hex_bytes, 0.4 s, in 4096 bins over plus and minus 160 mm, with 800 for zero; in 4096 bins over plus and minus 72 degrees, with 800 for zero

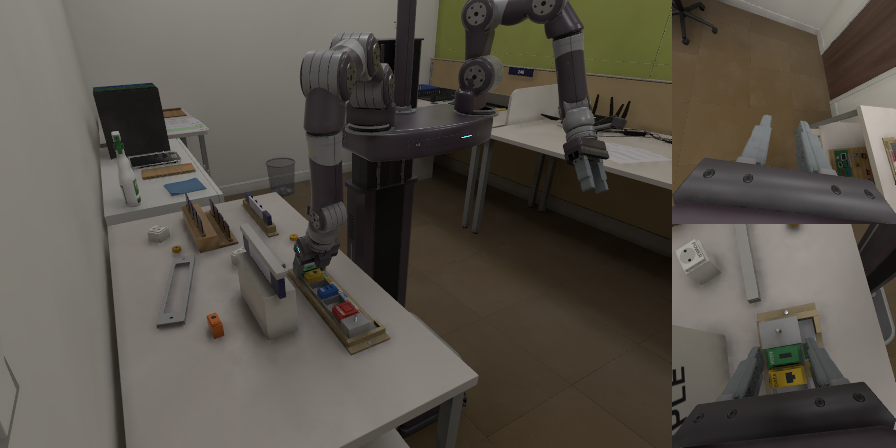R -75 560 875, -24 87 43, 88 1 47, 58. L 630 377 941, 2 71 -71, -93 -24 -27, 35. Base. Camera 606, -1 45 89, 100 2 0

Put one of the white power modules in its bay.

8F58036F17D7805849629800800800800800800A03800800800
